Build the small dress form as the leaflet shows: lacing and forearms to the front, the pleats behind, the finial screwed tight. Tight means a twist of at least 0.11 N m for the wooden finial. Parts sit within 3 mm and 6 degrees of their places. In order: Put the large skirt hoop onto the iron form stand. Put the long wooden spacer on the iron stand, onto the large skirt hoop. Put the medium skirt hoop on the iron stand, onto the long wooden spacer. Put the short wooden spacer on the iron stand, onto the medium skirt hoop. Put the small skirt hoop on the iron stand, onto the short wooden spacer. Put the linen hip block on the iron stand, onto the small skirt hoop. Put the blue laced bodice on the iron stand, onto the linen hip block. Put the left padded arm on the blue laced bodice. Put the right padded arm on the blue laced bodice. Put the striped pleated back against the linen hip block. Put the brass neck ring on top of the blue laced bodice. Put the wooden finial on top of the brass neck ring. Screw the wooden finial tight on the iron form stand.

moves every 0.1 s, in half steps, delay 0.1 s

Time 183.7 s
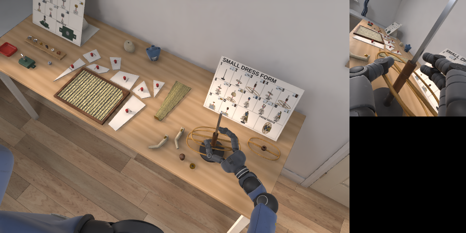C558 R545788400448501586577456547061t500458677i515541678m485540678e547773224

R524472453
R531474446
R529476449
R519484466
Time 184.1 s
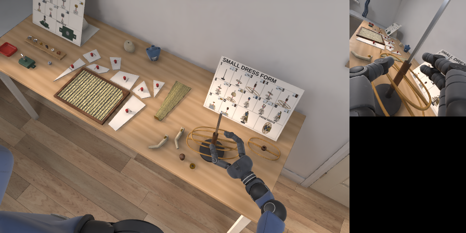C558 R551783391449501586577456547061t500458677i515541678m485540678e549769216

R506492485
hold
hold
hold
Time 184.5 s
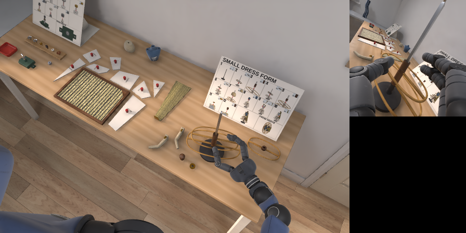C558 R552782388448501586577456547061t500458677i515541678m485540678e550767213

hold
R521500493496502499500t500506500i500494500m500495500
R548504488490504499500t500512500i500488500m500488500
R575512483484504496500t500512500i500488500
R591518482482506496500t500501500i500499500m500500501
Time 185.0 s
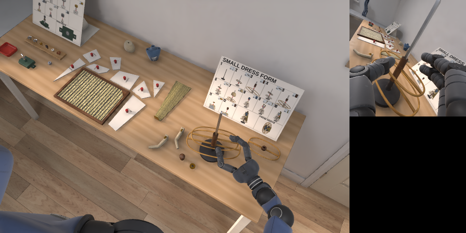C558 R557783387450503586577458547051t500463677i515536678m485536678e552766212

R599526487483506494500t500508498i500494499m500495499
R600532493483506492500t500503500i500496500m500497500
R597538500483508492500t500508498i500494499m500494499
R594546506483510492500t500516495i500487497m500487497
